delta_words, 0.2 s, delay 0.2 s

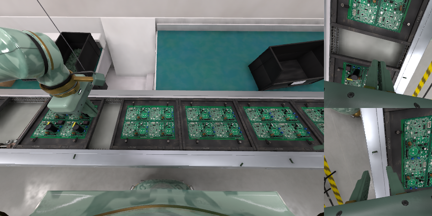R 498 348 56, 0 100 0, -10 0 100, 34. L -240 324 190, 1 100 0, 1 0 -100, 4. Base. Head 0 57. Camera 497, 0 84 54, 100 0 0

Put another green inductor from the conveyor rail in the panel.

R right 2 down 1 tipaway 0 L right 2 tipaway 0 close 3 B499524500
